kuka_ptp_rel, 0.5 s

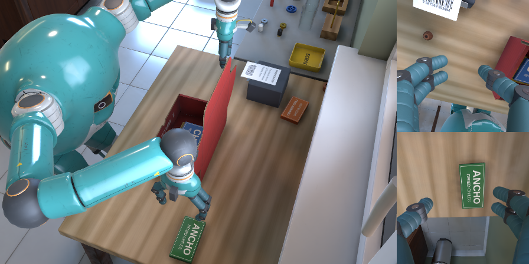R joints 134 88 -82 100 109 -99 44, 513 -307 126, 0 0 -100, 100 -2 0, 78, tips 0 -49 145, 12 47 147, -12 47 147. L joints 130 76 -64 109 -67 106 -11, 464 193 161, 0 0 -100, 20 -98 0, 40, tips 0 29 146, 12 -28 147, -12 -28 147. Torso joints 300. Base. Camera 705 -749 1000, -20 59 -78, 95 32 0

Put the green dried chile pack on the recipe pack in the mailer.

R: PTP_REL {A1 -2.45, A2 -2.78, A3 -0.57, A4 -3.21, A5 -1.78, A6 2.31, A7 -1.35}
R: GRIP(78.8)
L: PTP_REL {A1 -0.06, A2 0.00, A3 -0.03, A4 -0.08, A5 -0.05, A6 -0.02, A7 -0.10}
L: GRIP(40.3)
